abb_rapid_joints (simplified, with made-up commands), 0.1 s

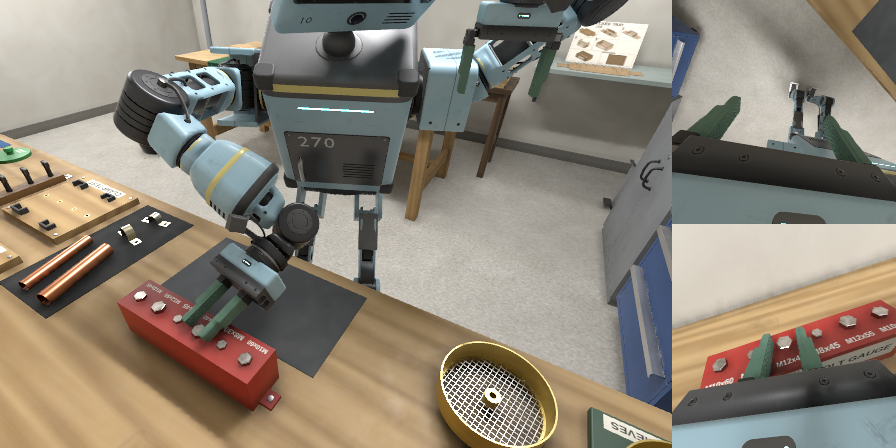R joints 131 11 -124 94 -141 97 127, 649 -153 82, 77 -55 -33, -57 -82 1, 31. L joints 27 129 43 116 -38 99 -132, 322 287 352, 0 0 -100, 0 -100 0, 110. Torso joints 355. Base. Camera 968 60 504, -81 -5 -58, -8 100 2
T_ROB_R: MoveAbsJ [131.5,10.8,-123.9,93.9,-141.4,97.4,127.0], v10, fine, tool0;
T_ROB_R: g_MoveTo 31.3;
T_ROB_L: MoveAbsJ [27.4,129.2,43.2,116.4,-37.7,98.9,-132.2], v10, fine, tool0;
T_ROB_L: g_MoveTo 110.0;
Set_torso [355.1];
Set_base [0.0,0.0,0.0];

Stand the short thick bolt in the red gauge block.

T_ROB_R: MoveAbsJ [131.9,10.8,-123.5,94.3,-141.1,97.5,126.6], v20, fine, tool0;
T_ROB_R: g_MoveTo 31.7;
Set_base [0.0,0.1,0.0];
